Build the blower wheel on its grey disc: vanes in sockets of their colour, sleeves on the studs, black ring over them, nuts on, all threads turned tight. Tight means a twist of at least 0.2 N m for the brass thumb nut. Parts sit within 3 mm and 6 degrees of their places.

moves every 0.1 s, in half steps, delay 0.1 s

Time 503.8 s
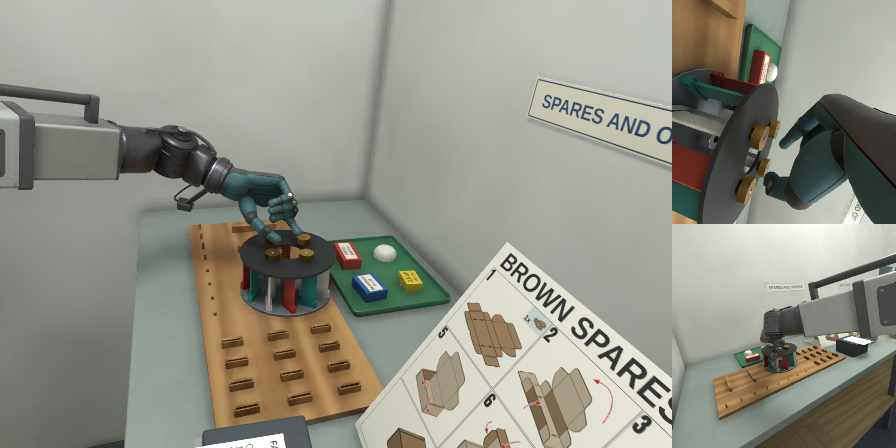C525 R486590424564554445565501576015t515523622i515571623m507536586r492531579l482532570e420555414

R531500471500462500500
R530500473500466500500
R527502476500472500500
R519502484502480501500
R510500491
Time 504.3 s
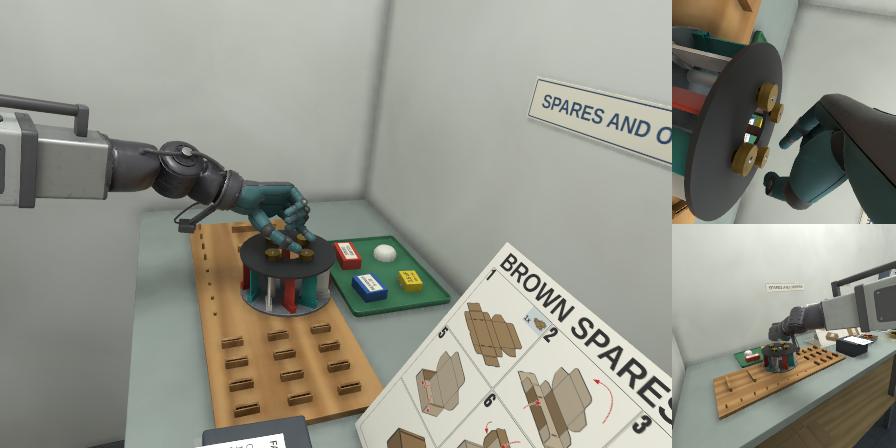C525 R493591419577553465540501592015t515523622i515571623m507536586r492531579l482532570e425555396

hold
hold
R502512501500498500500
R502520501501496498500
R501524498
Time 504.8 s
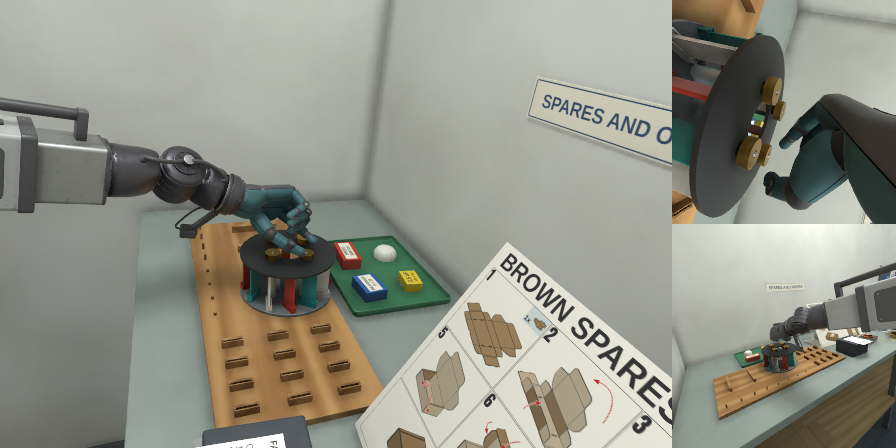C525 R494592419578554469537500593015t515523622i515571623m507536586r492531579l482532570e427555393

R501522498
R502514501
hold
R501502498499500502500
R501500498t500501500i500499500
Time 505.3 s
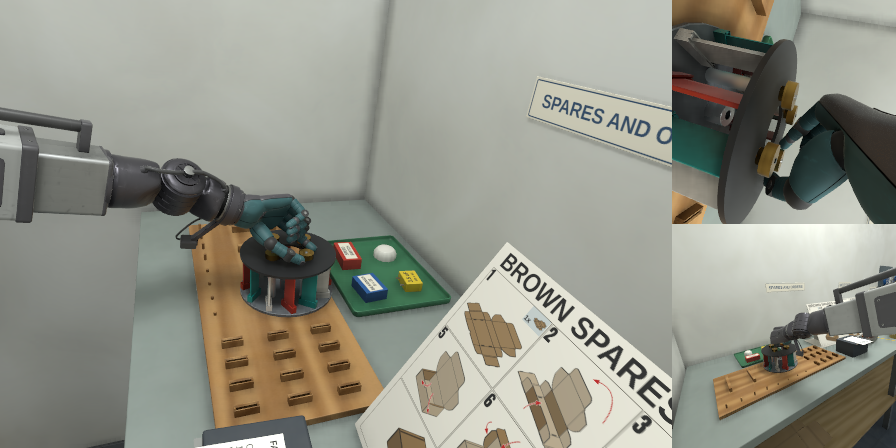C525 R493596419579553469536500593015t515523622i515571623m507536586r492531579l482532570e426559393

Rt500505500i500496500
hold
Rt500504500i500495500
Rt500504500i501495499
Rt500504500i501495499
Rt501508498i501491499r500500499
